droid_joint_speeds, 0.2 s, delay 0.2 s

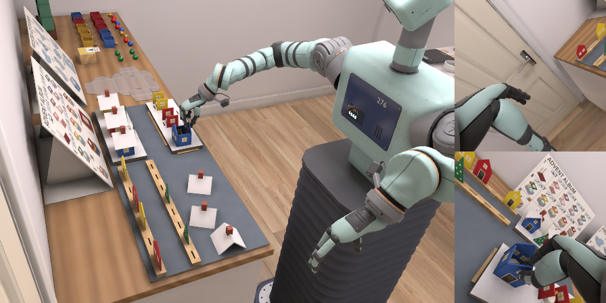R joints -7 68 0 119 58 -68 61, 405 -437 88, 8 -2 -100, 98 -19 8, 0, tips 13 29 105, 14 44 105, 6 37 54. L joints 69 104 -56 133 98 -74 77, 405 315 285, 0 0 -100, -100 0 0, 81, tips 13 10 103, 18 -89 104, 3 -90 105. Torso joints 319. Base. Camera 813 634 849, -37 -70 -60, -91 41 8

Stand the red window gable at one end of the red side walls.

[0.00, 0.00, 0.00, 0.00, 0.00, 0.00, 0.00, 0.87, 0.000, -0.013, 0.000, -0.001, 0.039, -0.004, 0.000, 0.000, 0.025, 0.00, 0.00, 0.00, 0.00, 0.00, 0.00, 0.00, 0.00, 0.000, 0.000, 0.000, 0.000, 0.000, 0.000, 0.000, 0.000, 0.000, 0.000, 0.000, 0.000, 0.00]
